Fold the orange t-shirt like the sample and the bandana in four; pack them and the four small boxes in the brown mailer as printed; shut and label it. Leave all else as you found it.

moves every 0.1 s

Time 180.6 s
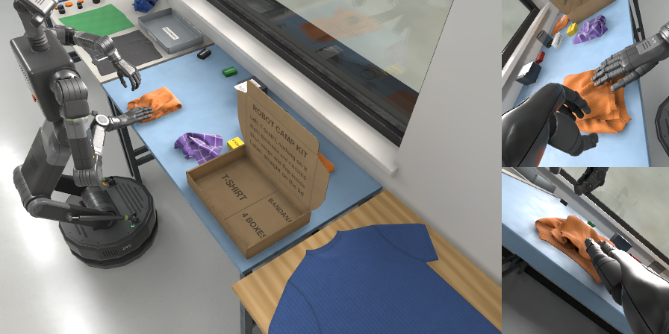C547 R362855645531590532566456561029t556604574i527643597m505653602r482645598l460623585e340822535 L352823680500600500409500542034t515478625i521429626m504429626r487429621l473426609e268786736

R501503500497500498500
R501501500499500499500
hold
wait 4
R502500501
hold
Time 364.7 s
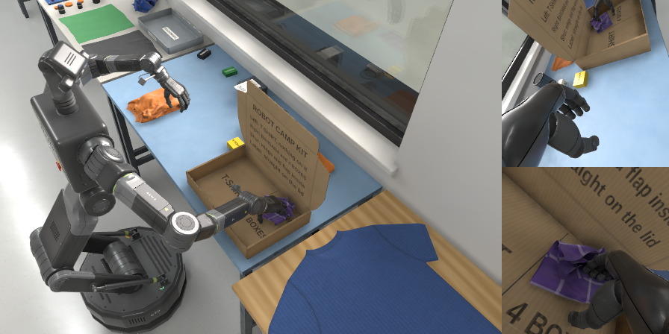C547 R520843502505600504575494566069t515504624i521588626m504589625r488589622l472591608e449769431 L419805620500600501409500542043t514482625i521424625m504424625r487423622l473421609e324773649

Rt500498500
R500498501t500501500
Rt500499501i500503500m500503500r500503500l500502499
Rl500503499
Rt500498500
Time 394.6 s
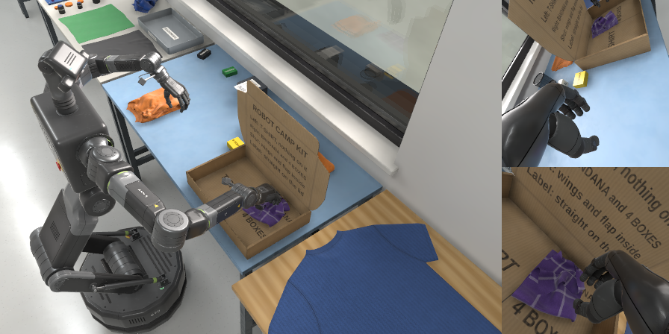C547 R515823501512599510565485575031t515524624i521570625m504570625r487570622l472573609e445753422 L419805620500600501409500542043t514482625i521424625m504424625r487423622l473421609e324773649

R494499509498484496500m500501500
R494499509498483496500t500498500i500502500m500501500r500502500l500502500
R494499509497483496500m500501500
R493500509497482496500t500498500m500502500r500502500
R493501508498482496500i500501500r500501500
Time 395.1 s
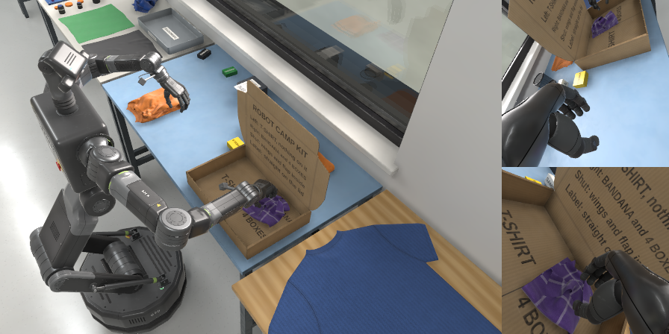C547 R512823505516598510538485591035t514522624i521572625m504572625r487573622l472575609e447755424 L419805620500600501409500542043t514482625i521424625m504424625r487423622l473421609e324773649

R494501508498482496500t501498500i500502500m500502500r500501500l500502500
R495502507497483496500r500501500
R495502507497482496500t500498500m500501500r500502500
R495503505497482496500m500501500
R496502505498482496500i500501500m500502500l500502500
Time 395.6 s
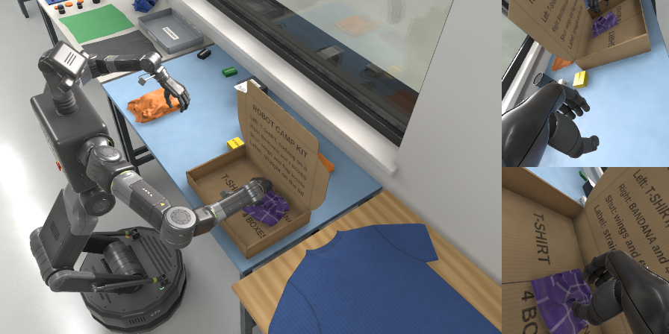C547 R510825509519597511504488599040t515519624i521574625m504574625r487575622l472577609e450758428 L419805620500600501409500542043t514482625i521424625m504424625r487423622l473421609e324773649

R496503505498483496500r500501500
R497504504497483496500t500498500i500502500m500502500r500502500
R496505504497482496500
R497504503498482496500i500502500m500501500l500502500
R497505502498483496500r500501500
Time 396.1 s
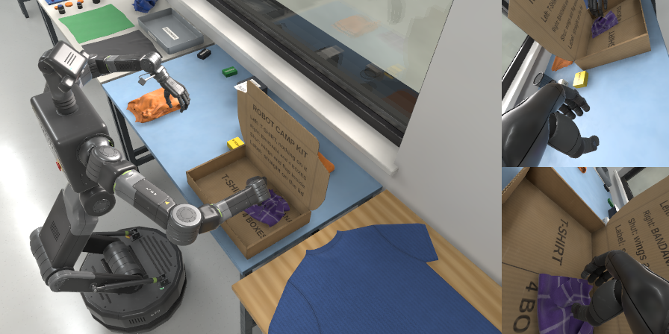C547 R508827511522596514471493595044t515517624i521576625m504577625r487577622l472579609e453761433 L419805620500600501409500542043t514482625i521424625m504424625r487423622l473421609e324773649

R498506502497483496500t500498500i500502500m500501500r500502500
R498507502497483496500
R498508501497483496500m500501500
R499514500498488497500
R499520500499494499500
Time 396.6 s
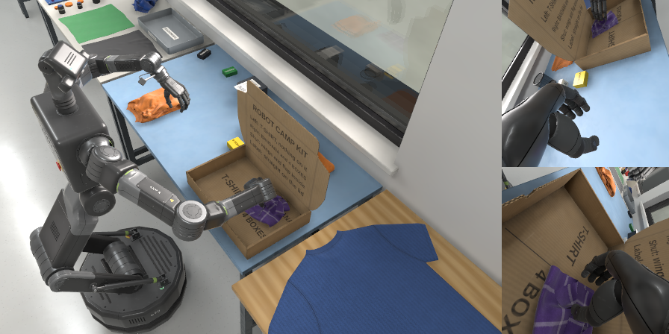C547 R508833512524596517444500583047t515516624i521578625m504578625r487579622l472580609e456765439 L419805620500600501409500542043t514482625i521424625m504424625r487423622l473421609e324773649

R499523500e503507508
R499521500
R499512500
hold
hold
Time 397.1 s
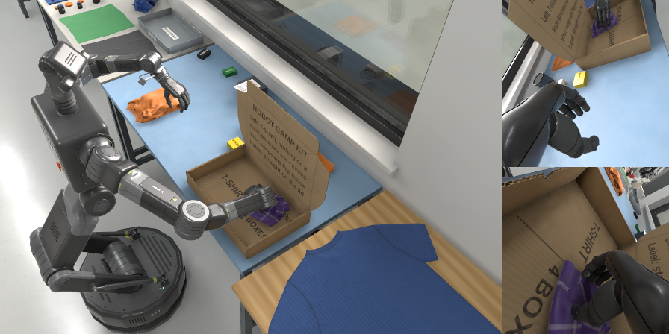C547 R508842512524596517443500582047t515515624i521578625m504578625r487579622l472580609e457768442 L419805620500600501409500542043t514482625i521424625m504424625r487423622l473421609e324773649

hold
hold
hold
R500498500
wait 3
R499500500t500502500i500499500m500499500r500495500l501496500
R499502500t501507500i500496500m500498500r500494500l501495500
Rt501512499i500494500m500497500
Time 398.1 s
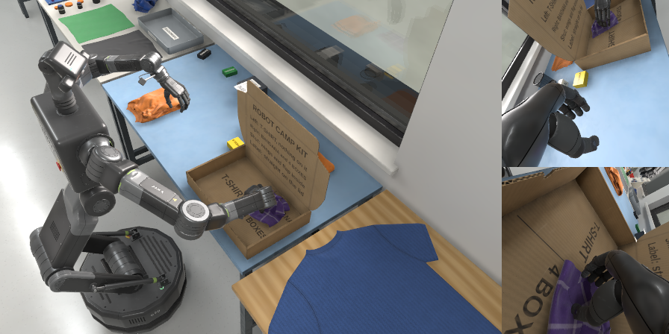C547 R508842512524596517443500582044t515518624i521577625m504577625r487575622l473577609e457768442 L419805620500600501409500542043t514482625i521424625m504424625r487423622l473421609e324773649

Rt501513498i500493499m500496499r500497500l500497500
Rt500511498i500494499m500495499r500496500l500496500
Rt500507498i500494499m500495499r500495500l500495500
Rt500505500m500496500l500496500
Rt500504500i500496500m500496500r500496500l500496500
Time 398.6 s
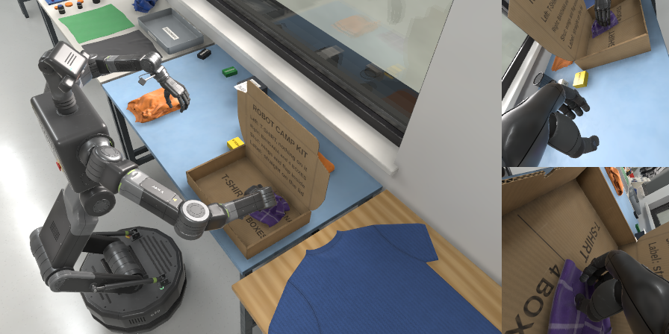C547 R508842512524596517443500582021t516533622i521567624m504570624r487569622l473571609e457768442 L419805620500600501409500542043t514482625i521424625m504424625r487423622l473421609e324773649

Ri500497500r500497500
Rt499493502i500504501m500502501r500501500l500501500
Rt500497502i500501501m500500501r500498500l500498500
Rt500503500i500498500m500499500r500497500l500497500
Rt501510497i500494499m500496499
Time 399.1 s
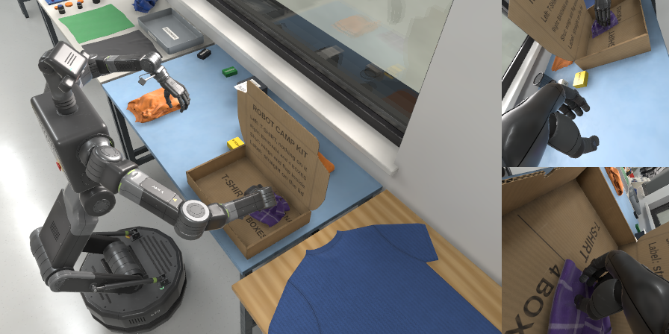C547 R508842512524596517443500582020t515532624i521566625m504569625r487565622l473567610e457768442 L419805620500600501409500542043t514482625i521424625m504424625r487423622l473421609e324773649

Rt501510497i500494499m500496499r500497500l500497500
hold
Rm500498500
Rt500502500i500498500m500498500r500498500l500498500
Rt498490503i500501501m500498501r501500500l500500499
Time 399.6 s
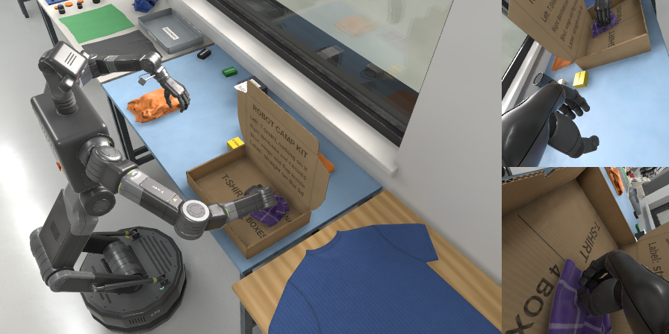C547 R508842512524596517443500582005t516542621i521560624m504564624r487562622l472563609e457768442 L419805620500600501409500542043t514482625i521424625m504424625r487423622l473421609e324773649

Rt499493503i500502501m500501501r500498500l500498500
Rt500500501i500499500m500499500r500497500l500498500
Rt500499501i500498500m500496500r500498500
Rt499500500i500499500m500499500r500497500l500497500
Rt500504499i500497500m500498500l500497500
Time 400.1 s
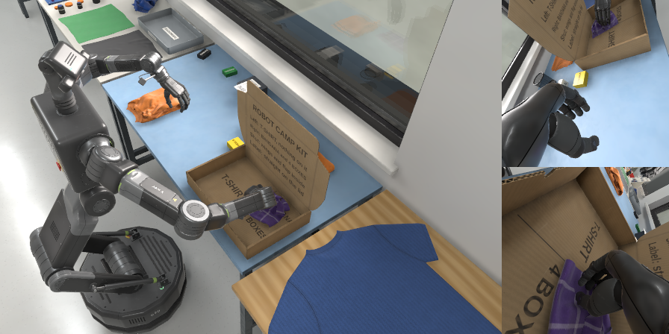C547 R508842512524596517443500582009t515536624i521560625m504562625r488558622l472560609e457768442 L419805620500600501409500542043t514482625i521424625m504424625r487423622l473421609e324773649

Rt501511497i500495499m500498499r500497500
Rt501510497
Ri500496499m500497499r500498500l500498500
Rt500503499
Rt499492503i500501501m500498501r500501500l500501500
Rt500495502m500502501r500499500l500499500
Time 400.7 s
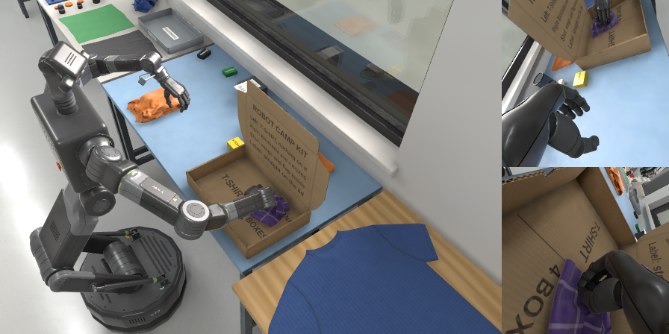C547 R508842512524596517443500582000t516543622i521556625m504558624r488556622l472558609e457768442 L419805620500600501409500542043t514482625i521424625m504424625r487423622l473421609e324773649

Rt499493502m500500501r500502500l500502500
Rt500499500r500498500l500498500
Rt500505499i500497499m500498500r500497500l500497500
Rt501510497i499495498m500497499
Rt501510497i499495498
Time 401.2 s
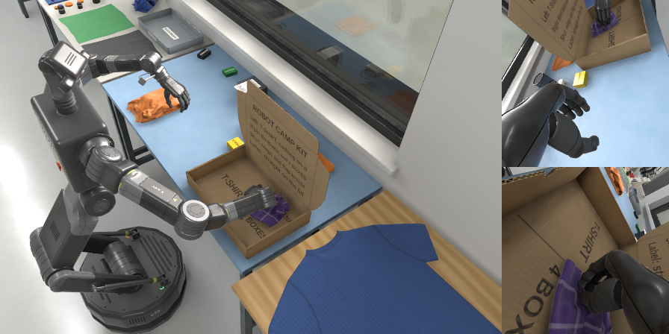C547 R508842512524596517443500582000t515543622i521555624m504557625r487553622l472555609e457768442 L419805620500600501409500542043t514482625i521424625m504424625r487423622l473421609e324773649

Ri500496499
Rt500495502i501501501m500500501r500497500l500497500
Rt500498502i500498501m500497501r500495500l500495500
Ri500497501r500495500l501495500
Rt500502501i500495500m500495500
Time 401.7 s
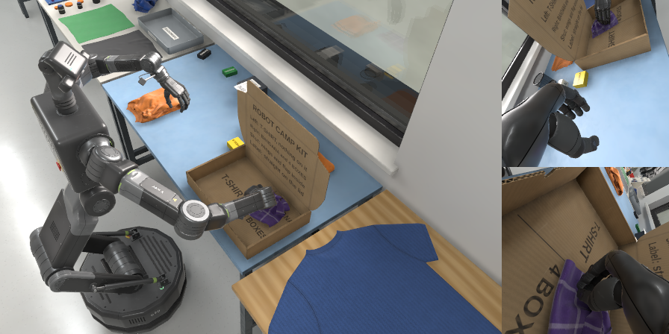C547 R508842512524596517443500582000t515542624i521554626m504553625r487548622l472550609e457768442 L419805620500600501409500542043t514482625i521424625m504424625r487423622l473421609e324773649

Rt500504500i500494499m500495500
R499498500t500505500i500493498m500495500
R500495502i500495499m500498500
R502491504t501507497i499495498
R502490506t501513495i498492497m501497498
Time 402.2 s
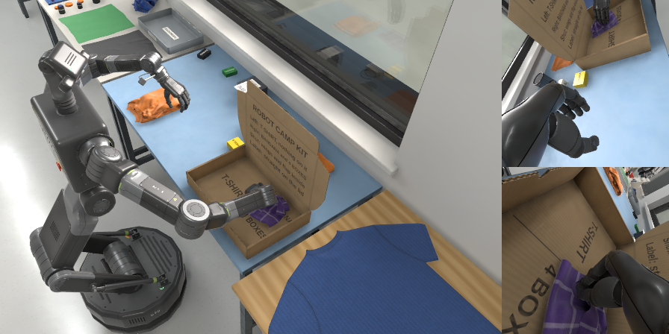C547 R509840513524596517443500582000t514542625i521550625m504550626r487547622l473549609e457768442 L419805620500600501409500542043t514482625i521424625m504424625r487423622l473421609e324773649

R502491505t502516494i499491496m501495497
R502491505
R501493503i499492497m500496498
hold
hold
hold
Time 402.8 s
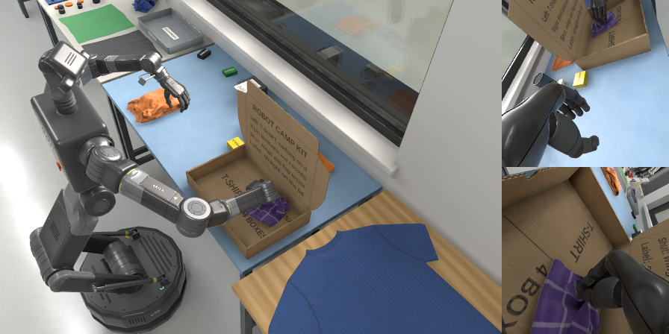C547 R510837515524596517443500582000t513542625i521549625m504549625r487547622l473549609e458767443 L419805620500600501409500542043t514482625i521424625m504424625r487423622l473421609e324773649

R501497501
R503495503
R505493506
R507493506
R510494507
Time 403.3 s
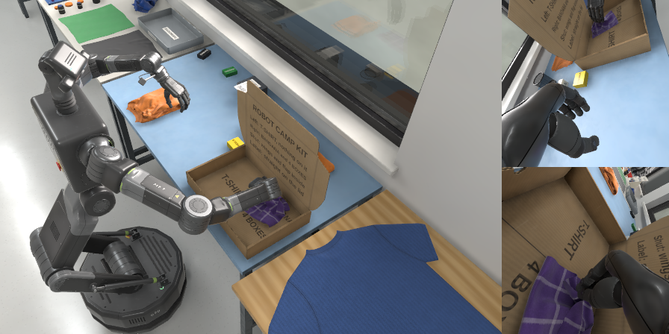C547 R513835517524596517443500582000t513542625i521549625m504549625r487547622l473549609e459767446 L419805620500600501409500542043t514482625i521424625m504424625r487423622l473421609e324773649

R511495508
R511497508
R511499508
R511501507
R510502506
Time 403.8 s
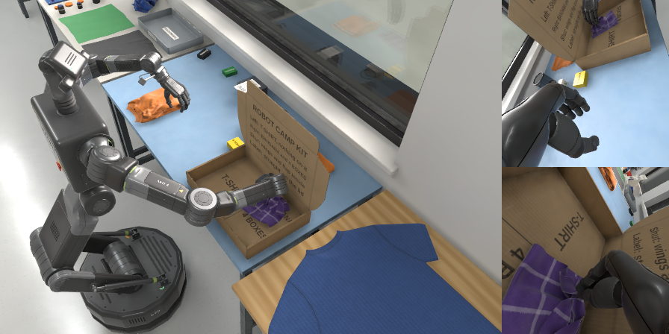C547 R519835521524596517443500582000t513542625i521549625m504549625r487547622l473549609e462769455 L419805620500600501409500542043t514482625i521424625m504424625r487423622l473421609e324773649

R507502504
R504501503
R502500501
hold
Rt502501499i500501500m500501500r500504500l500503500
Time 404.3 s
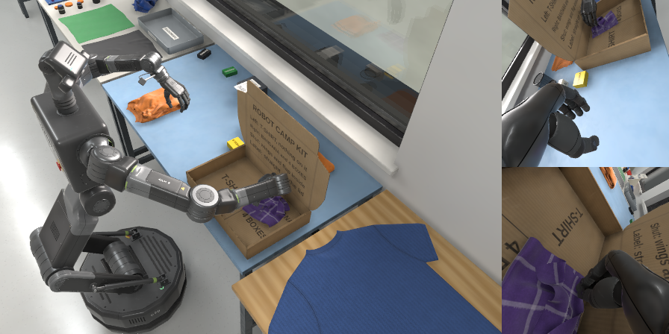C547 R521836522524596517443500582000t513542625i521549625m504549625r487547622l473549609e463770459 L419805620500600501409500542043t514482625i521424625m504424625r487423622l473421609e324773649

Rl500504500
Rt502503499r500503500
Rt502506498i500499499
Rt501505499i500500499
hold
Rt501504499i500501500
hold
Rt501504499
hold
hold
Rt501503499i501502500
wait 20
Rt501502499
hold
Rt501503499
hold
Rt501504499
hold
hold
hold
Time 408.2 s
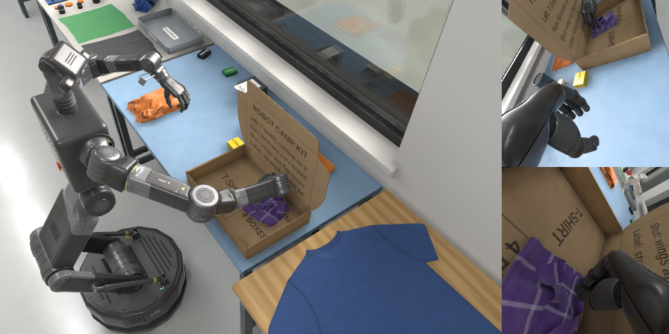C547 R521836522524596517443500582000t514540625i522549625m504550625r487551622l473553609e463770459 L419805620500600501409500542043t514482625i521424625m504424625r487423622l473421609e324773649

R498496499500503500500
R497494497500506501500
R496491494500509502500
R496489493500512503500
R495488492501515504500
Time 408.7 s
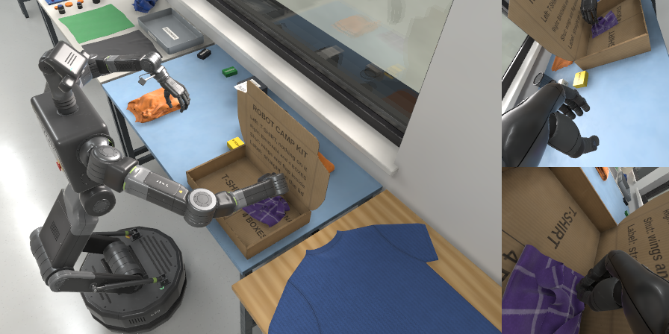C547 R520833520523596513454499589000t514540625i522549625m504550625r487551622l473553609e461768452 L419805620500600500409500542043t514482625i521424625m504424625r487423622l473421609e324773649

R495488491501517505500e494489479
R495489491500517505500
R495490492500516504500t500503499i501504501
R494493491500516504500t500501499m500501500r500501500l500501500
R495493491501517504500t500498500i500506501m500504500r500503500l500503500
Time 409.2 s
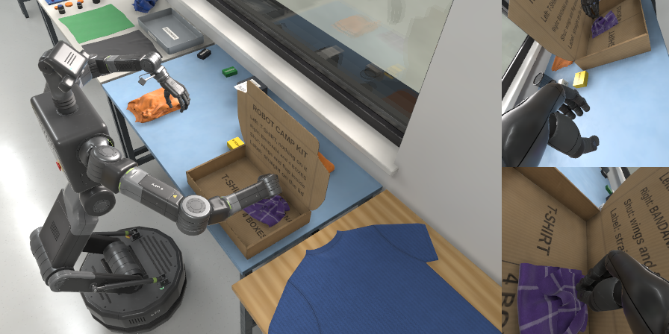C547 R518829515518598507484496599000t513540624i522550625m504550625r487551622l473553609e458763442 L419805620500600500409500542043t514482625i521424625m504424625r487423622l473421609e324773649

R494495491501517504500t501496500i501508501m500505500r500505500l500505500
R494497490502517504500i501505500
R493499489503517503500i500507500
R493500489505516502500m500501500
R492501489505516502500
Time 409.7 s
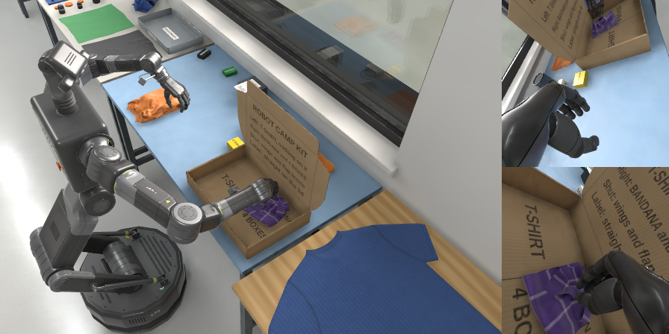C547 R515828509514599507516491598003t514536624i522555626m504555625r487556622l473558609e452760432 L419805620500600500409500542043t514482625i521424625m504424625r487423622l473421609e324773649

R492501488505516502500t500501500i500501500
R493502488505516502500
R493503489505517502500t501501500i499498500
R494504491505517502500
R494505492505517502500
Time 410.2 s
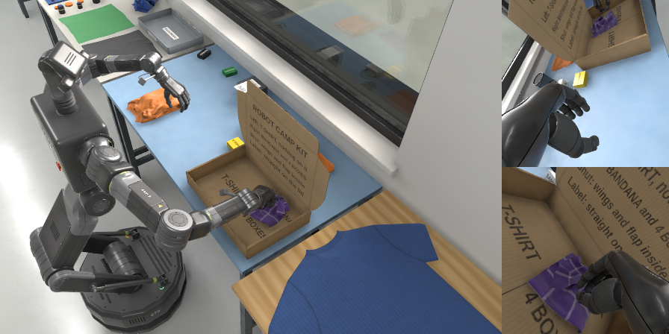C547 R512830503513598512545483587003t515537624i521556626m504555625r487556622l473558609e446756424 L419805620500600501409500542043t514482625i521424625m504424625r487423622l473421609e324773649

R495506494505517502500
R497507497505515502500
R500515500503509501500
R502524502501504500500
R503526504
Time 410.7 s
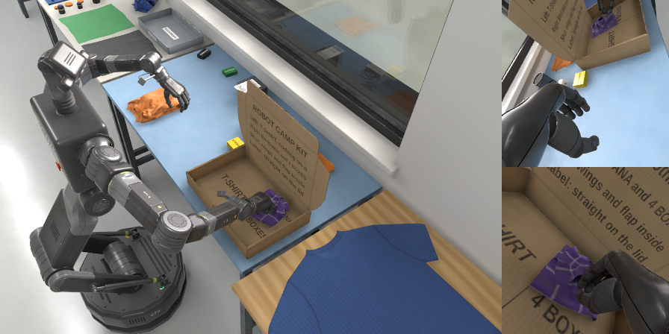C547 R511837502514598516563479575003t515537624i521555626m504556625r487556622l473558609e446758424 L419805620500600501409500542043t514482625i521424625m504424625r487423622l473421609e324773649

R503521503e509507511
R502512502
hold
hold
hold
